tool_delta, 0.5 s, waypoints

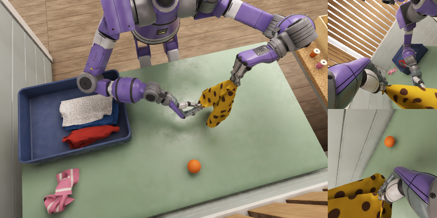R 163 906 369, 98 -1 19, 15 65 -74, 0, tips 13 42 125, 20 50 125, 3 47 126, -13 47 121. L 246 648 370, -30 87 -40, 93 36 8, 0, tips 14 -44 124, 23 -51 126, 3 -48 126, -12 -47 121. Base. Camera 1040, 1 93 37, 100 -1 0

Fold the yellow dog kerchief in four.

R501500496499499496500t505526488i499484493m502492496r500500500 L500500500t505472486i496519491m502510495r500500500 B500499500
